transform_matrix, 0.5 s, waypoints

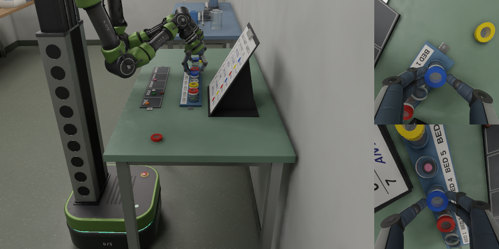R 455 81 72, 0 0 -100, -98 21 0, 34, tips 0 -26 145, 12 25 147, -12 25 147. L 455 281 71, 0 0 -100, 85 53 0, 35, tips 0 26 145, 12 -26 147, -12 -26 147. Base. Camera 500 -1462 655, -5 87 -49, 100 4 -2
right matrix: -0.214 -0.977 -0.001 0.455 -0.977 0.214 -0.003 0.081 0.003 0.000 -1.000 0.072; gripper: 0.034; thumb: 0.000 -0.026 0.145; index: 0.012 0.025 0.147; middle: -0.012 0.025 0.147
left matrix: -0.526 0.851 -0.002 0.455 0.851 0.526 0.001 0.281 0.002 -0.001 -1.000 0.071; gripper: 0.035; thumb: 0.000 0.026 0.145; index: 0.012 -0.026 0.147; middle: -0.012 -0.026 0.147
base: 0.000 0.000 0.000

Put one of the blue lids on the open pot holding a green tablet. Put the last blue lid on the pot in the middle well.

right matrix: -0.216 -0.976 0.001 0.456 -0.976 0.216 -0.003 0.082 0.002 -0.002 -1.000 0.066; gripper: 0.019; thumb: 0.000 -0.022 0.144; index: 0.012 0.021 0.146; middle: -0.012 0.021 0.146
left matrix: -0.526 0.851 -0.001 0.455 0.851 0.526 0.001 0.281 0.002 0.000 -1.000 0.066; gripper: 0.020; thumb: 0.000 0.022 0.144; index: 0.012 -0.022 0.146; middle: -0.012 -0.022 0.146
